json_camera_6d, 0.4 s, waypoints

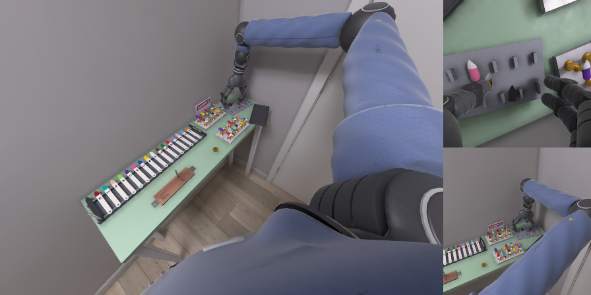R 66 -285 934, -15 69 71, -88 24 -42, 80, tips 0 -52 177, 15 51 178, -15 51 178. Base. Camera 572, 0 -64 -77
{"arm": {"position": [0.066, -0.285, 0.934], "rotation": [0.459, 0.683, -0.568, -0.876, 0.241, -0.419], "gripper": 0.080, "thumb": [0.000, -0.052, 0.177], "index": [0.015, 0.051, 0.178], "middle": [-0.015, 0.051, 0.178]}, "base": [0.000, 0.000, 0.000]}

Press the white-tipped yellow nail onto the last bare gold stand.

{"arm": {"position": [0.058, -0.290, 0.931], "rotation": [0.412, 0.701, -0.582, -0.877, 0.132, -0.462], "gripper": 0.080, "thumb": [0.000, -0.052, 0.177], "index": [0.015, 0.051, 0.178], "middle": [-0.015, 0.051, 0.178]}, "base": [0.000, 0.000, 0.000]}
